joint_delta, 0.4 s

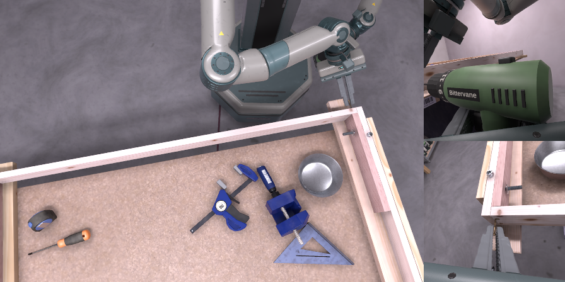R joints 79 3 -98 120 -141 79 118, 478 199 77, 45 44 -78, 18 -90 -40, 7. L joints -44 27 -8 135 -67 25 -101, 308 106 26, 66 -75 1, -75 -66 0, 55. Torso joints 625. Camera 909 -225 1050, -28 -2 -96, -3 100 -1

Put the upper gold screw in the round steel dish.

R500500499516505511506498 L498512494508485485513498
